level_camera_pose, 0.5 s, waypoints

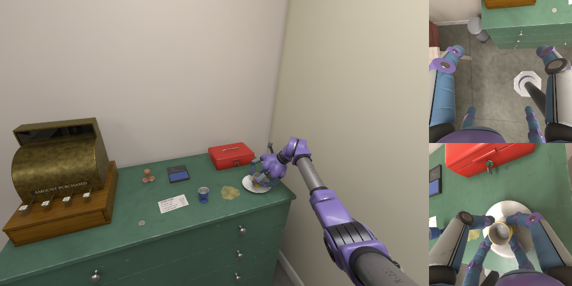R 219 606 791, -46 83 33, 68 56 -48, 44, tips 0 -31 178, 31 0 178, 0 32 179, -29 -1 177. L -457 282 90, -20 95 24, 47 -12 88, 195, tips 0 110 179, 110 0 179, 0 -110 179, -110 0 179. Camera 659, 0 46 89, 100 0 0
R555652448454583533568556452044t500500500i500500500m500500500r500500500 L386570273480595524547488588195t500500500i500500500m500500500r500500500

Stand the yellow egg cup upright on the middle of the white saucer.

R555652448454583533568556452053t500494501i506500500m500505500r494500500
